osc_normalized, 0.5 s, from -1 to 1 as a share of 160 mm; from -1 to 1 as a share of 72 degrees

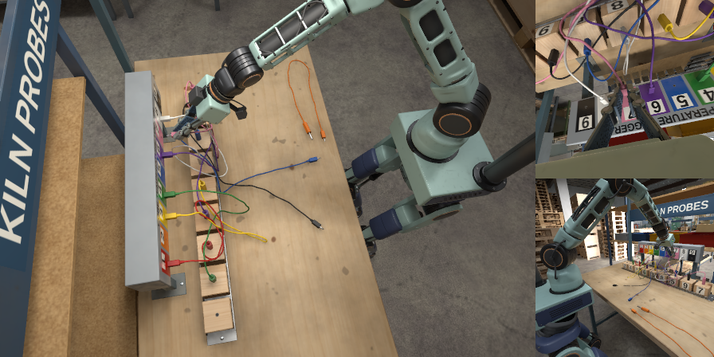R 730 -120 218, 64 0 -77, 0 100 0, 12. Base. Camera 614 405 1008, -11 -40 -91, -98 17 4

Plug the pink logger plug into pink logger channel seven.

[0.031, -0.003, 0.000, 0.000, 0.000, 0.000, 1.00, 0.000, 0.000, 0.000]
